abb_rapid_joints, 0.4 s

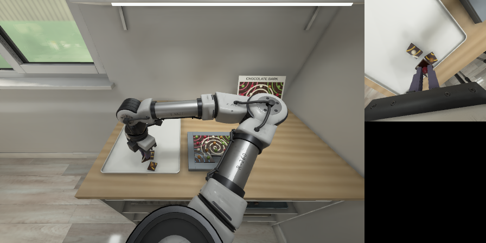R joints 53 108 -80 134 -70 85 -56, 561 100 89, 0 0 -100, -67 -74 0, 13. Torso joints 596. Base. Head -8 42. Camera 253 -12 534, 74 -10 -67, -14 -99 0
MoveAbsJ [53.1,107.8,-79.7,133.6,-70.2,84.8,-56.5], vmax, fine, tool0;
g_MoveTo 13.2;
Set_torso [595.9];
Set_base [0.0,0.0,0.0];
Set_head [-8.1,42.0];

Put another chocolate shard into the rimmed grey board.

MoveAbsJ [74.3,109.1,-78.1,137.7,-68.2,83.5,-41.5], vmax, fine, tool0;
g_MoveTo 9.2;
Set_torso [594.3];
Set_base [-0.2,0.0,0.0];
